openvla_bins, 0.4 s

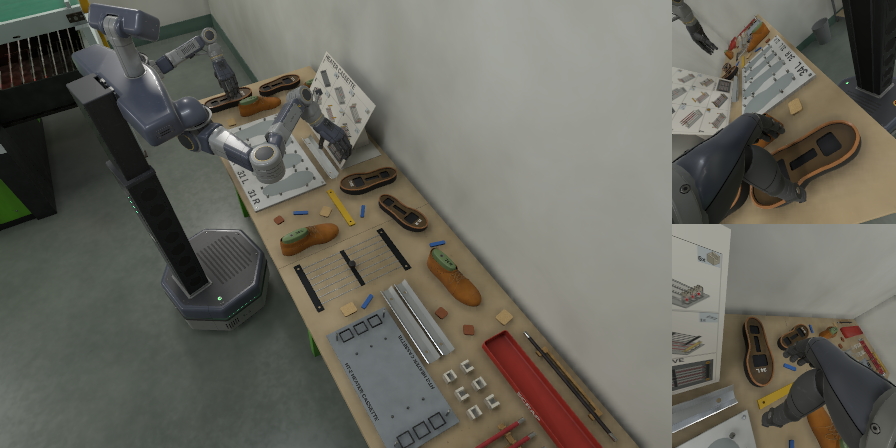R -5 -272 1601, 2 61 79, 94 26 -22, 90, tips 15 -6 124, 21 99 125, 4 99 125, -12 100 122, -28 100 105. L -507 -611 2023, 3 61 79, -51 -68 54, 90, tips 15 6 125, 21 -99 125, 4 -99 126, -12 -100 122, -28 -100 105. Base. Camera 2129, -2 -61 -79

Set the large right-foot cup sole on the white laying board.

186 157 151 130 185 203 239 128 128 128 128 128 128 128 128 128 128 128 128 128 128 128 128 128 128 128 128 128 239 128 128 128 128 128 128 128 128 128 128 128 128 128 128 128 128 128 128
